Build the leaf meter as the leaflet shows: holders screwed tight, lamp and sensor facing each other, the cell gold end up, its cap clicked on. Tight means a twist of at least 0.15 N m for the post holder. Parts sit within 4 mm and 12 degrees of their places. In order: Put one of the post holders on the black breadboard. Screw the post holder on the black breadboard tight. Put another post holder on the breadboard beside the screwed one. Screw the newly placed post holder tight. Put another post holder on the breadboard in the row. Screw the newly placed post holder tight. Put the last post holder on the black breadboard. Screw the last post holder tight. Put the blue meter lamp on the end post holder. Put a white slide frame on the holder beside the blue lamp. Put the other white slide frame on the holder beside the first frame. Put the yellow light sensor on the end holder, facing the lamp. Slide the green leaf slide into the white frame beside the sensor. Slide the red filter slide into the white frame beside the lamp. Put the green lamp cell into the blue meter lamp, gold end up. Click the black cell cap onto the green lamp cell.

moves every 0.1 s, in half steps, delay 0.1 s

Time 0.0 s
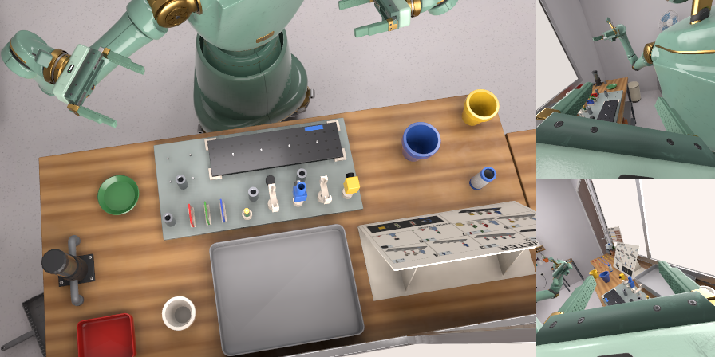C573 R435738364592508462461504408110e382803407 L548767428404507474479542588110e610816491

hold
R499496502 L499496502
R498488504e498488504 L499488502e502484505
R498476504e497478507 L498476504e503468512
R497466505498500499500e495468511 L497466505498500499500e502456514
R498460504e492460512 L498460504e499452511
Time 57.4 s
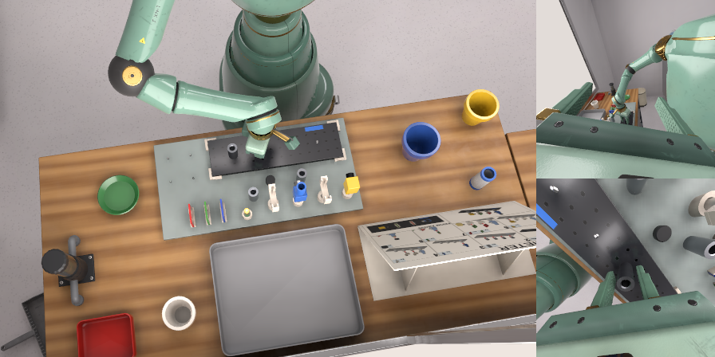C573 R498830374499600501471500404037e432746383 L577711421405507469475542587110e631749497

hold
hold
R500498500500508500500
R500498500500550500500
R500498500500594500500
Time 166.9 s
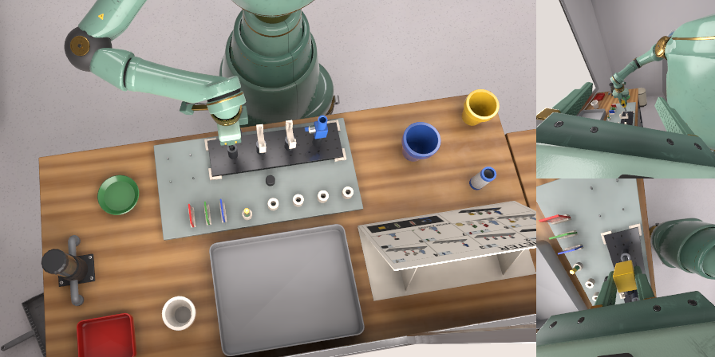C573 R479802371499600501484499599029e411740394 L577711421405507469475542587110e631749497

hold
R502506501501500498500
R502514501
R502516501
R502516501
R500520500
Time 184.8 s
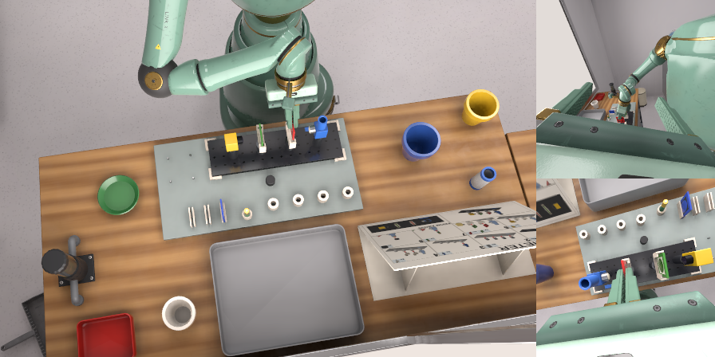C573 R517798376506592461401500485002e443763390 L577711421405507469475542587110e631749497

R498516499
R499518502
R499518502
R500524500
R500530500
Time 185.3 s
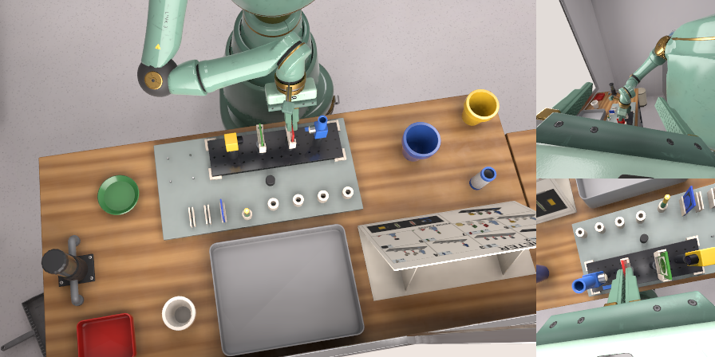C573 R517804376505592462401499485002e442764392 L577711421405507469475542587110e631749497

R499526502
R500518500
R498510499
hold
hold
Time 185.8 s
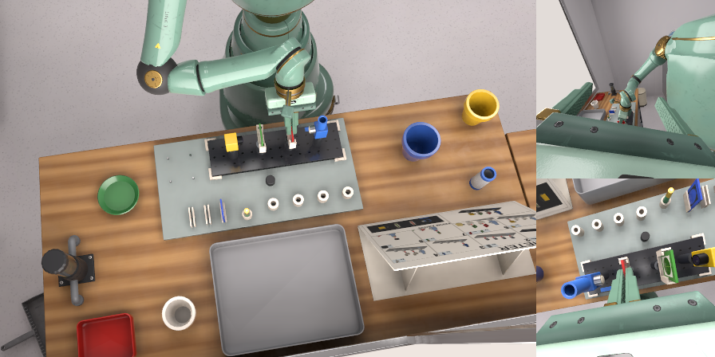C573 R517808376506592461401500485002e442765393 L577711422405507469475542587110e631749497

hold
R500506500502500501515
R500506500502500501504
R499506502500500500514
hold
hold
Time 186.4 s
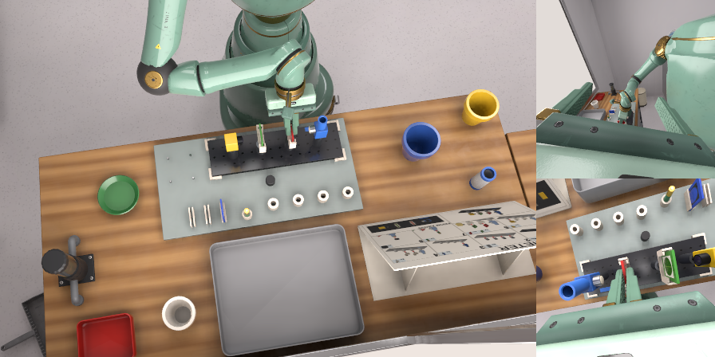C573 R517809376506592462401500485016e442766393 L577711421405507469475542587110e631749497

hold
hold
hold
R500482500
R497464496
R490462484
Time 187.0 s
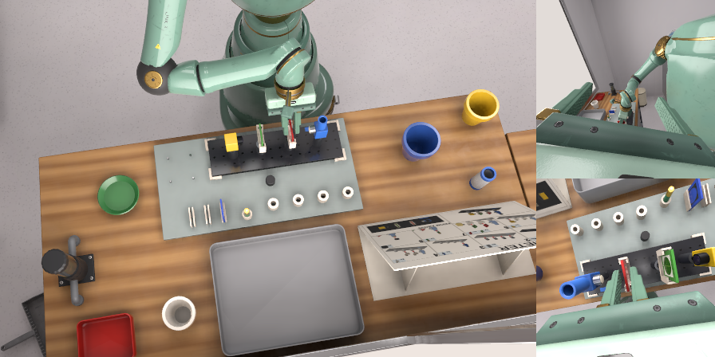C573 R517806376506592462401500485016e442765392 L577711421405507469475542587110e631749497

R480468468500500500505
R465478444500498500500
R452488420500496500504
R445492410498496499500
R444496407498496499503
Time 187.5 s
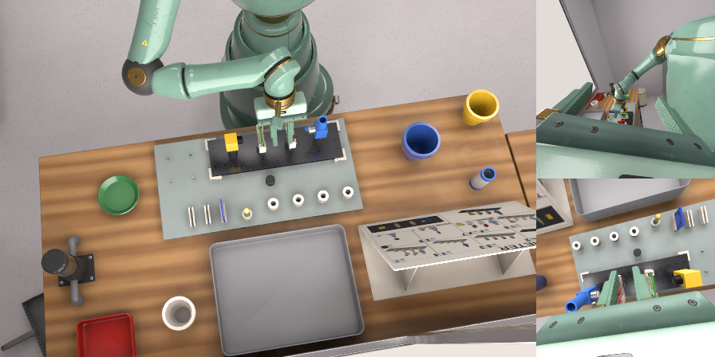C573 R508800361506592462401500483025e431755389 L577711421405507469475542587110e631749497

R444502407498494499500e460474505
R445510410498494499503
R448530418
R454552425498498499500
R466572446
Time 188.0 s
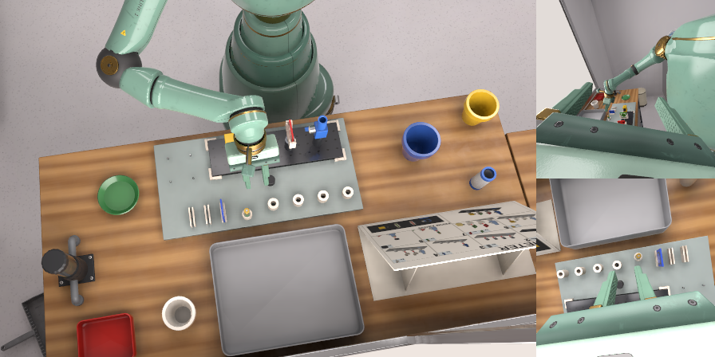C573 R493805336508592461402500479031e424751390 L576711421405507469475542587110e631749497

R478582467498498499500
R489568486
R496548498
R501526503
hold
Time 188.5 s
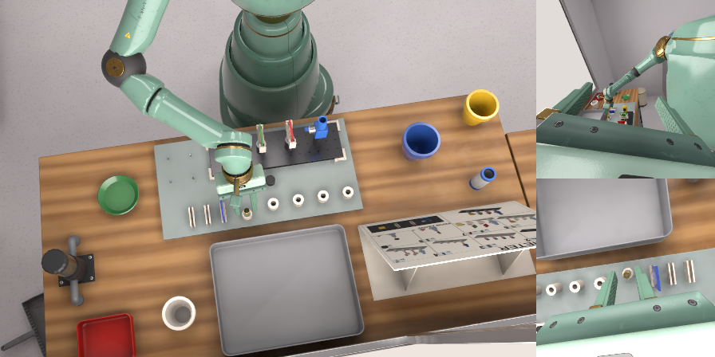C573 R489822330509592461403500478031e426756392 L576711421405507469475542587110e631749497

hold
hold
R499502502
hold
R500500500
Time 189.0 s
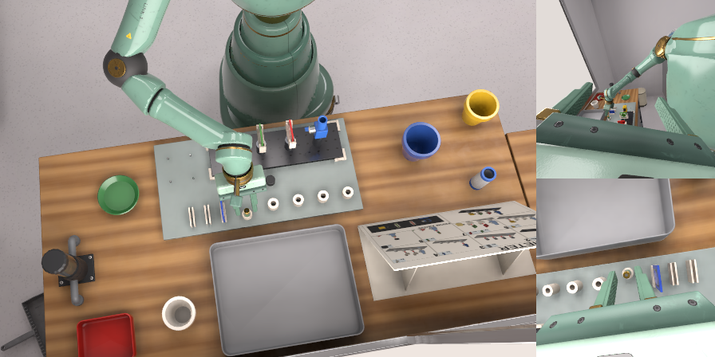C573 R489822330509592461403500478031e426756392 L577711421405507469475542587110e631749497

hold
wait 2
R502510501
R502520501499500502500
R502526501
R502524501
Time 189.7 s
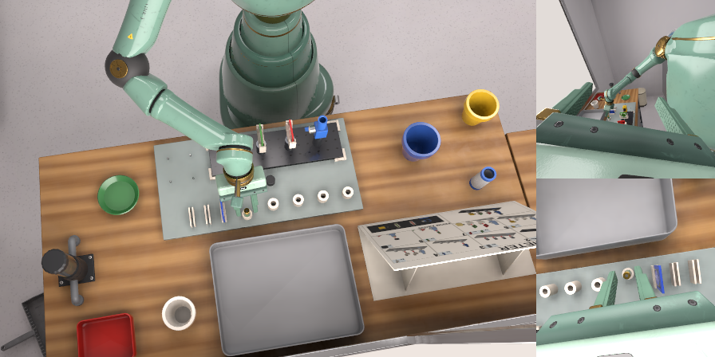C573 R489825330508592461403499478031e427757392 L576711421405507469475542587110e631749497

R499514502
hold
R500498500
R500498500500500500469
hold
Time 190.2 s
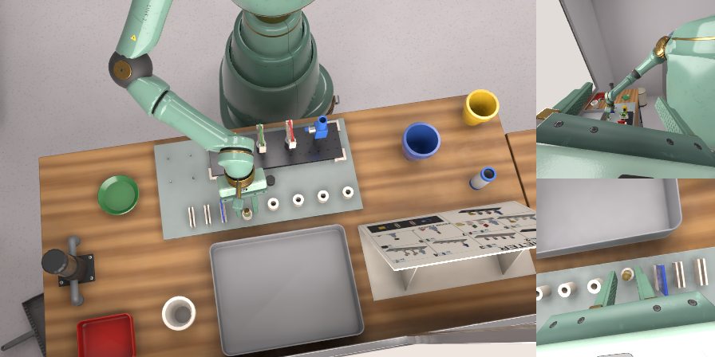C573 R489828330508591460403499478031e429759393 L577711421405507469475542587110e631749497

hold
hold
hold
hold
R500482500
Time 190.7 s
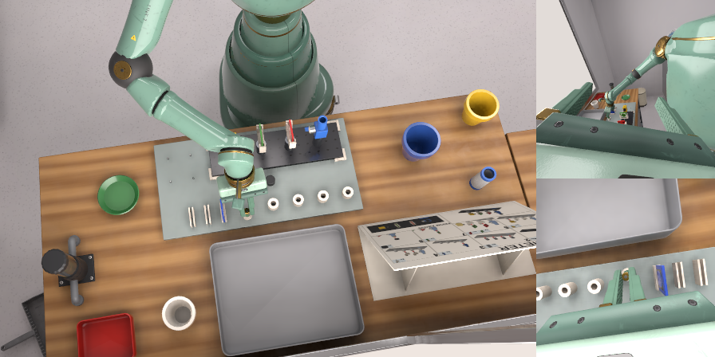C573 R489828330508592461403499478012e429759393 L577711421405507469475542587110e631749497

R500460500
R499436502
R503418504
R507404508500498500500
R512396512500494500500
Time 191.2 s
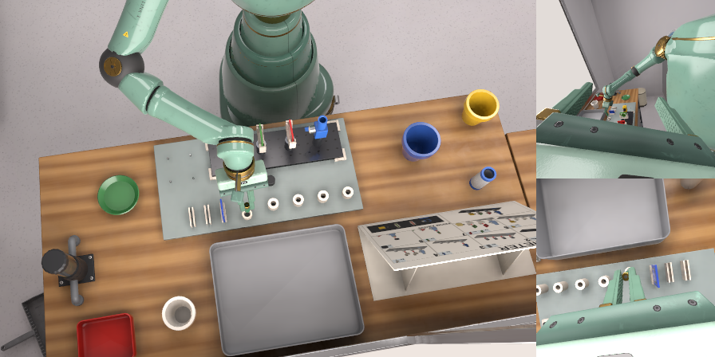C573 R490809330509591460403499477012e424751390 L577711421405507469475542587110e631749497

R519396520503492499500
R528400529504490502500
R541414544504486502500
R555432557502480501500
R567458569502476501500
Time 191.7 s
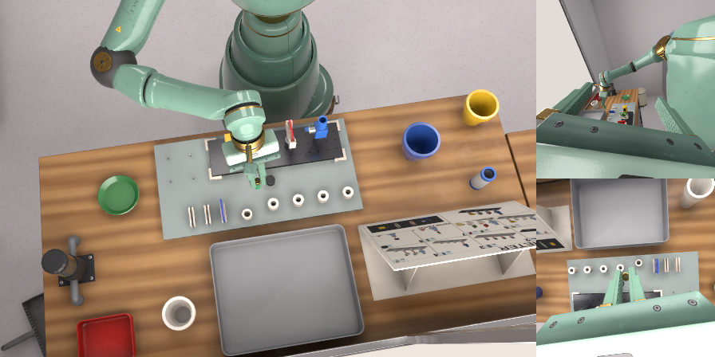C573 R500785340513592462406499465012e425744385 L577711421405507469475542587110e631749497

R572480578502472501500e541518488
R577492581502472501500
R577498581503472499500
R577500581501472498500
R577502581500472500500
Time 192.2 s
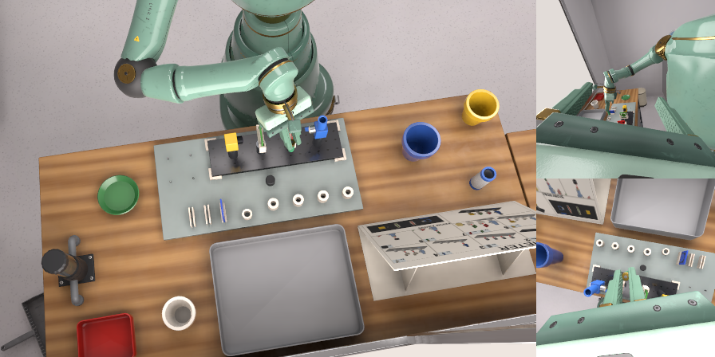C573 R520782362522592468418500442011e438749382 L577711421405507469475542587110e631749497

R573502579500472500500
R566504571499476497500e558528503
R549506552499482497500
R528506533501488498500
R513504515
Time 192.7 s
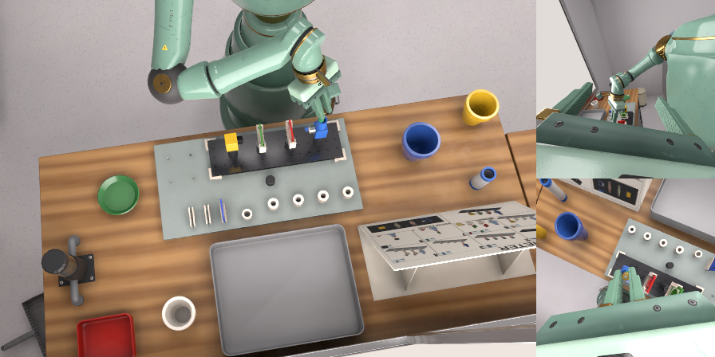C573 R536783378529592473431500427011e452755382 L577711421405507469475542587110e631749497

R505504504500498500500
R500504500
hold
R497502501
hold
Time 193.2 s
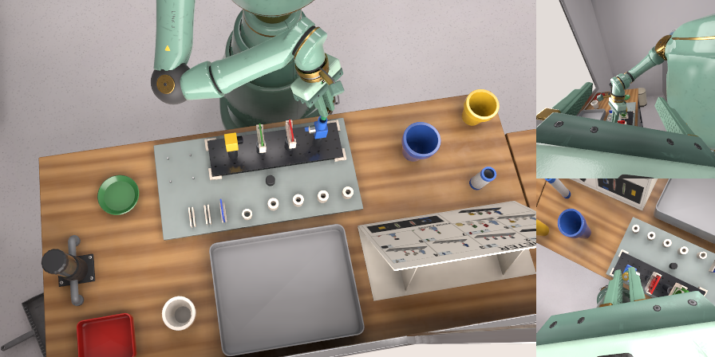C573 R536785379529592473432500427011e452756383 L577711421405507469475542587110e631749497

hold
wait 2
R500506500
R498512499498500499500
R498514499
R500516500
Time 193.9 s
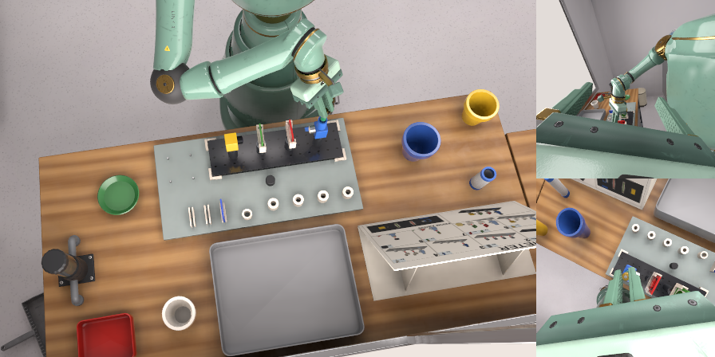C573 R536787379529591472432500427011e451757384 L577711421405507469475542587110e631749497

R500520500
R499526502
R497530501
R500528500
R500522500
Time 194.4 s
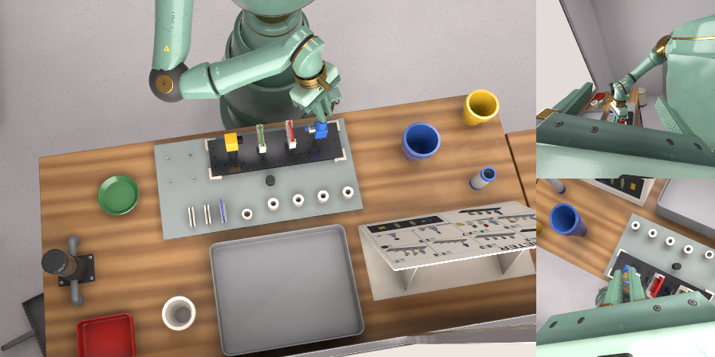C573 R536794379529591472432500427011e450760386 L577711421405507469475542587110e631749497

R499516502
hold
hold
hold
R500502500500500500515
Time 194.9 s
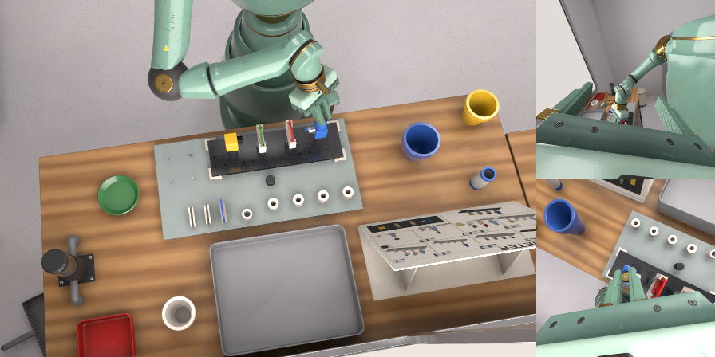C573 R536796379530591472432500427011e449761387 L577711421405507469475542587110e631749497

hold
hold
R500498500
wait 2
R500484500
R496470498502504501503
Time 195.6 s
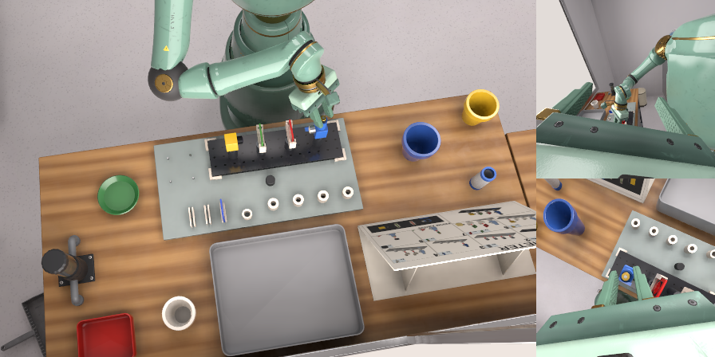C573 R536796379530591472432500427026e449761387 L577711421405507469475542587110e631749497

R484470488511518501500
R467476476519534498500e485482489
R450484461527552499500e475476488
R438490453532564502504e469468485
R445494456527560504500
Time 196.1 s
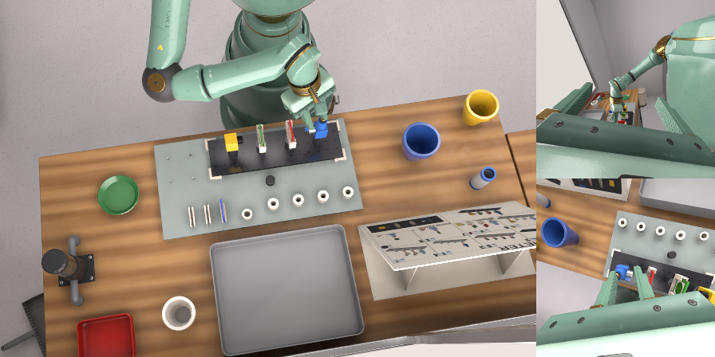C573 R528790372522595479413510452033e444754383 L577711421405507469475542587110e631749497

R458500467521548503500
R466502473515538505500
R467504476513534506503
R459518470514544507500
R450536461518556509500
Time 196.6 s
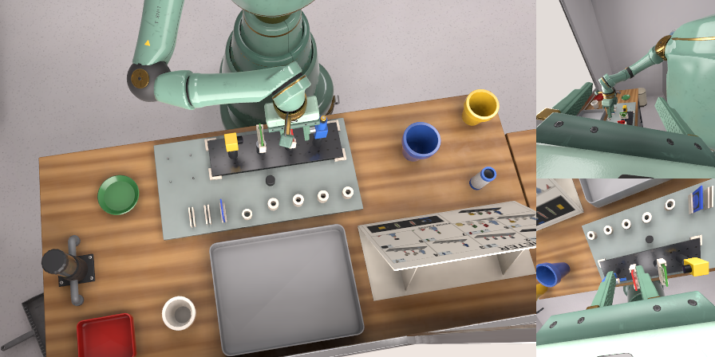C573 R516791363511599489401510496036e440749381 L577711421405507469475542587110e631749497

R449562463516556508500
R457582469514548509503
R471594477507534508500
R481598484504522506500e513544524
R486598491503512504500
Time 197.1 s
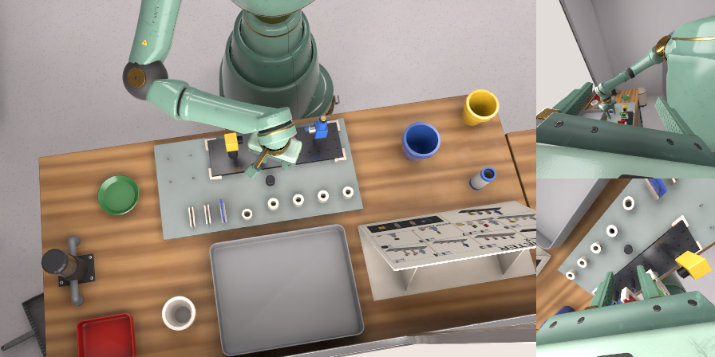C573 R505812354500600500408500539039e440755385 L577711421405507469475542587110e631749497

R493592497500506500500
R498568499498504499500
R500542500
R500522500
R501508503
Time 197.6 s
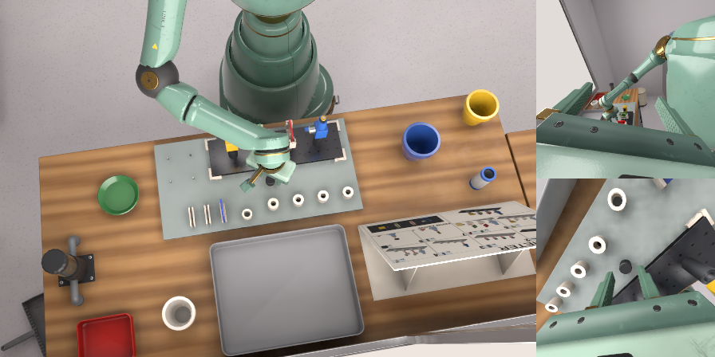C573 R504830353499600501410499545039e443762389 L577711421405507469475542587110e631749497

hold
hold
R500500500
hold
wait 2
R502510501
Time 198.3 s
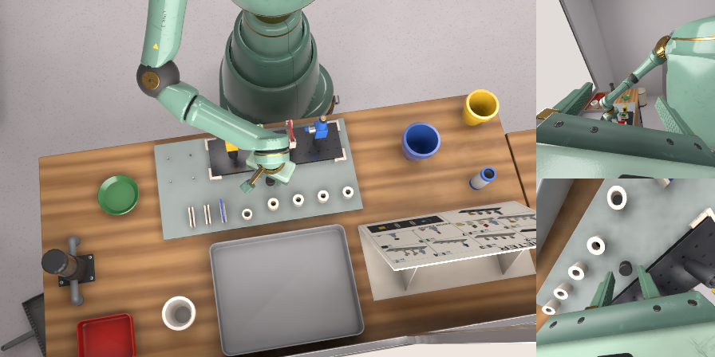C573 R504831353499600500410499544039e443762389 L577711421405507469475542587110e631749497

R501522503500498500500
R499526502
R500524500
R500514500
hold
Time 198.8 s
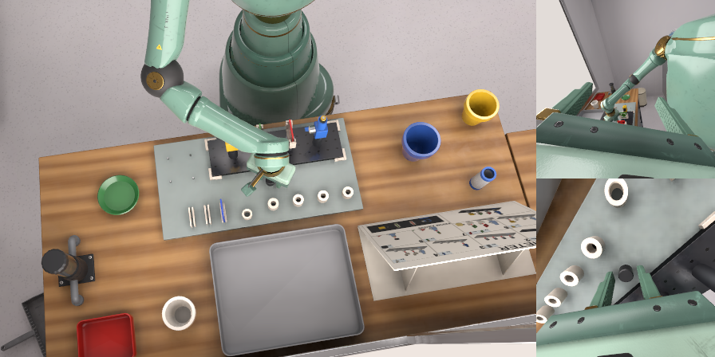C573 R504837354499600501410499543039e445764390 L577711421405507469475542587110e631749497

hold
hold
R500500500500500500460
hold
hold
hold
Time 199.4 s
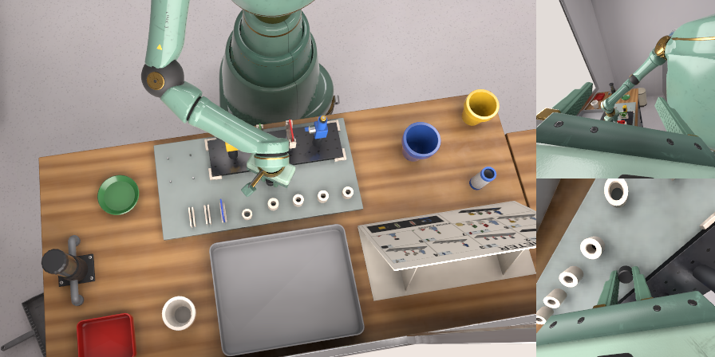C573 R504837353499600501410499543023e445764390 L577711421405507469475542587110e631749497

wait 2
R499482502
R499464502
R502440501
R503420504502498501500
R505406504502496501500
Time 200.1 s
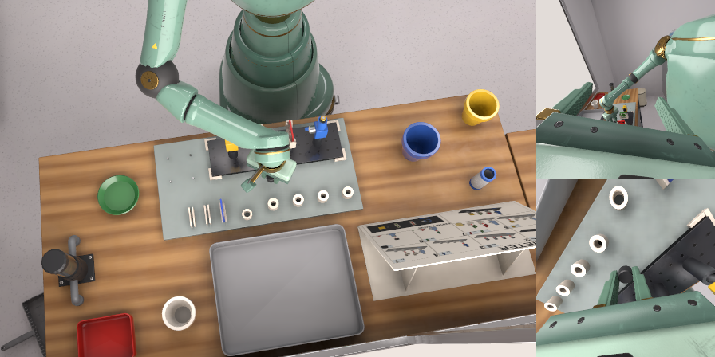C573 R504825354500600500410500543023e441760388 L577711421405507469475542587110e631749497

R507400508502494501500
R514400513502488501500
R521402517502484501500
R528408524500478500500
R537416533500470500500
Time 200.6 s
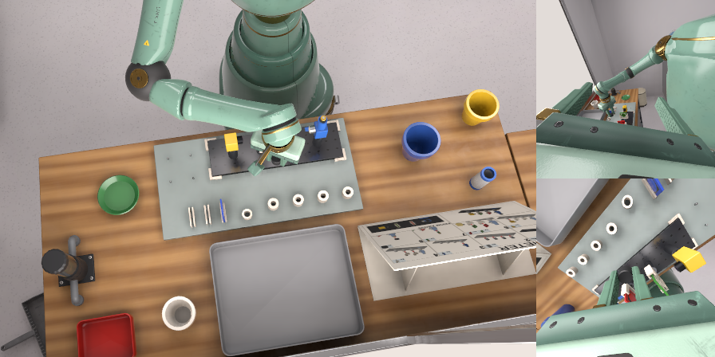C573 R509798357500600500405500531023e441749381 L577711421405507469475542587110e631749497

R546436539502462501500
R549458541502460501500
R541478535500468500500
R533492529500474500500e531508499
R536498530500470500500e537514502
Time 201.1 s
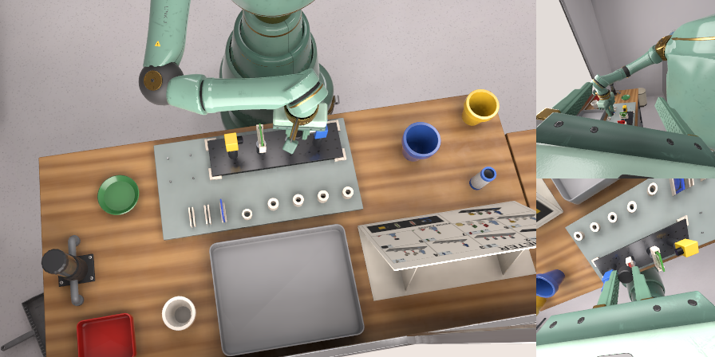C573 R520788366499600500400499502023e448745377 L577711421405507469475542587110e631749497

R544502538500464500500e544514501
R554504545500458500500e552516502
R557504547500456500500
R544504538501464498500
R526504525501478498500
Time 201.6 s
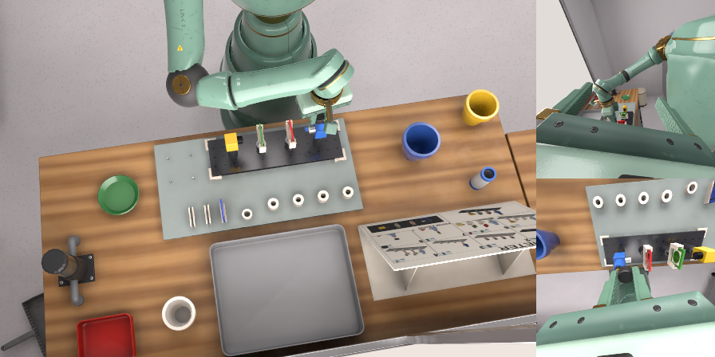C573 R534789378499600500407499463023e463750378 L577711421405507469475542587110e631749497

R512506512500490500500
R503506504
hold
R498500499
R500500500
R500500500
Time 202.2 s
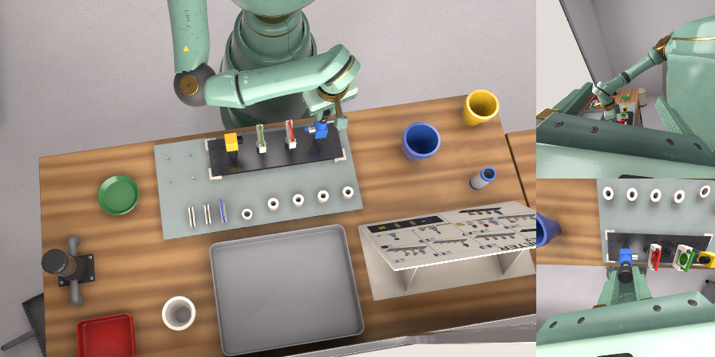C573 R535790380499600500409499459023e465751379 L577711421405507469475542587110e631749497

hold
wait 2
R498508499
R498514499
R500514500
R500514500
